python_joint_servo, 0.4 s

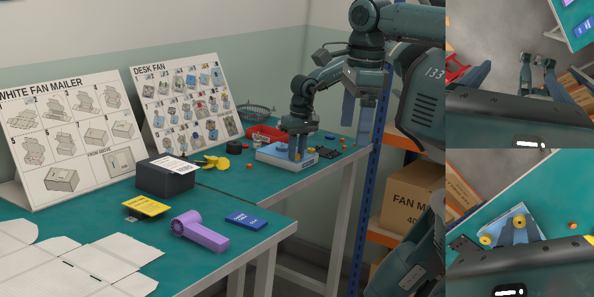R joints 72 94 -96 120 -101 69 87, 301 -428 51, -1 0 -100, 86 51 -1, 24. L joints -18 125 43 122 -51 88 -130, 329 256 345, 0 0 -100, 0 -100 0, 110. Torso joints 397. Base. Camera 638 1371 679, -6 -94 -33, -100 4 8
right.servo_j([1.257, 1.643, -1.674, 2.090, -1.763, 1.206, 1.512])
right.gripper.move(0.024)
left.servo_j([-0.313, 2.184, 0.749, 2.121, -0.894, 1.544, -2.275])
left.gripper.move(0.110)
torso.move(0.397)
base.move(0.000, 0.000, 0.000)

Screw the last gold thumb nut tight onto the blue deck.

right.servo_j([1.419, 1.646, -1.828, 2.089, -1.772, 1.223, 2.448])
right.gripper.move(0.000)
left.servo_j([-0.313, 2.185, 0.749, 2.121, -0.894, 1.543, -2.275])
